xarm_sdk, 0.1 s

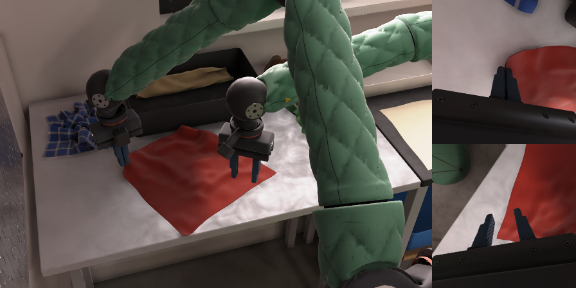R 516 376 83, 0 0 -100, 41 91 0, 36. L 640 656 37, 0 -6 -100, 41 -91 6, 2. Camera -356 519 943, 75 -7 -66, -9 -100 0
right.set_servo_cartesian([516.3, 376.4, 83.3, -179.8, 0.1, 155.5])
right.set_gripper_position(280)
left.set_servo_cartesian([640.4, 656.5, 37.4, 176.6, 1.5, 24.1])
left.set_gripper_position(15)

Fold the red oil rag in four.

right.set_servo_cartesian([525.9, 369.4, 84.8, -179.7, 0.0, 159.6])
left.set_servo_cartesian([646.9, 660.9, 35.4, 174.8, 1.3, 15.7])
left.set_gripper_position(0)
